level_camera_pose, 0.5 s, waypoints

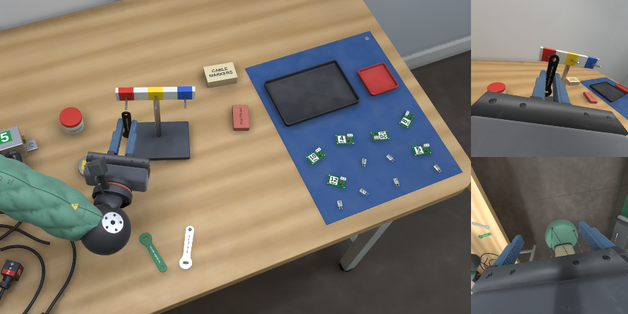R 195 820 43, 0 100 0, 47 0 -89, 110. L -128 970 580, 9 0 100, 100 1 -9, 14. Camera 1113, 7 88 47, 100 -8 0
R549705261500600500547500411110 L468743395509500600600501491014

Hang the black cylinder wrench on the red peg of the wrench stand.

R549705261500600500546500411110 L468743396510500600600501490000
